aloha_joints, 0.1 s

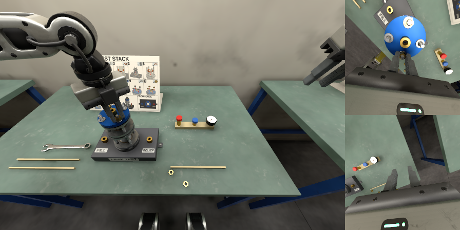R joints 117 78 -87 108 94 -104 -138, 401 -390 1125, 25 -5 -97, -20 -98 0, 29. L joints 114 49 -103 120 -73 87 110, 366 170 1025, 0 0 -100, 66 -75 0, 16. Torso joints 407. Base. Head 0 46. Camera 121 0 1281, 70 0 -72, 0 -100 0
[1.991, 0.850, -1.794, 2.089, -1.281, 1.518, 1.919, 0.15, 2.038, 1.354, -1.526, 1.888, 1.649, -1.822, -2.410, 0.26, 0.407, 0.000, 0.000, 0.000, -0.001, 0.800]

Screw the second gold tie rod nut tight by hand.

[1.973, 0.851, -1.771, 2.087, -1.286, 1.533, 1.468, 0.11, 2.039, 1.353, -1.526, 1.887, 1.650, -1.823, -2.410, 0.26, 0.406, 0.000, 0.000, 0.000, 0.000, 0.800]
